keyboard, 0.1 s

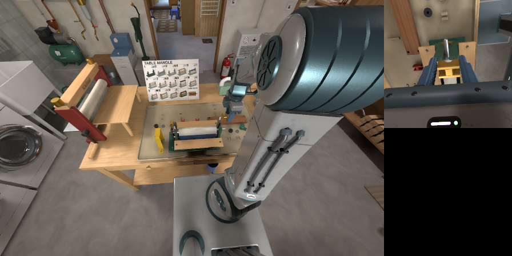R 186 490 431, 0 100 1, 6 1 -100, 39. Base. Camera 741, 0 81 59, 100 0 0

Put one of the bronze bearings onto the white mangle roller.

> a2 f3 x39
